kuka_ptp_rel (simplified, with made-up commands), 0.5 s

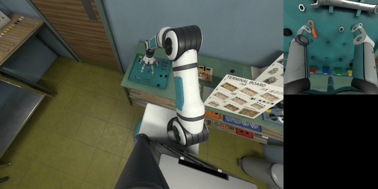R joints -31 48 88 0 44 -13, 575 307 55, 0 0 -100, 73 68 0, 158, tips 0 -86 149, 84 -27 147, 52 72 147, -52 72 147, -84 -27 147. Torso joints 698. Base. Camera -4 205 818, 35 10 -93, 28 -96 0

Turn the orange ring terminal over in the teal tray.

GRIP(31.8)
SET_thumb({thumb_x 0.0, thumb_y 93.5, thumb_z -19.1})
SET_index({index_x -47.9, index_y 19.7, index_z 5.9})
SET_middle({middle_x -34.2, middle_y -46.0, middle_z 5.7})
SET_ring({ring_x 34.5, ring_y -44.0, ring_z 5.3})
SET_little({little_x 47.6, little_y 21.3, little_z 6.5})
